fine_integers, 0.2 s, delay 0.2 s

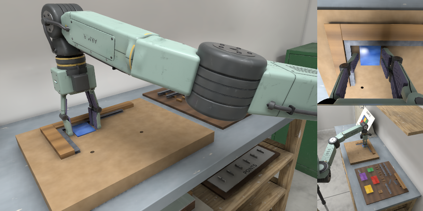R 707 425 50, 0 1 -100, 1 -100 -1, 54. Base. Camera 174 593 313, 73 -57 -39, -62 -78 -3
70674,42476,5030,-31358,-157,27,5404,0,0,0

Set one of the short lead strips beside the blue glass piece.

69529,40241,8289,-31014,1584,-459,5407,-7,7,1
